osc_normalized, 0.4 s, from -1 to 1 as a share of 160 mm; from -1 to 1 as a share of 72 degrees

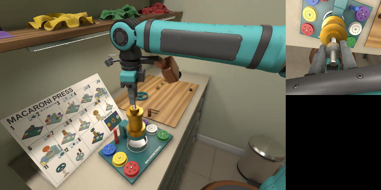R 586 20 264, 0 0 -100, 29 -96 0, 27. Camera 337 404 559, 41 -75 -52, -89 -46 -4

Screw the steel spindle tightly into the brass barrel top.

[0.000, -0.003, -0.001, 0.001, 0.000, 0.022, 0.31]
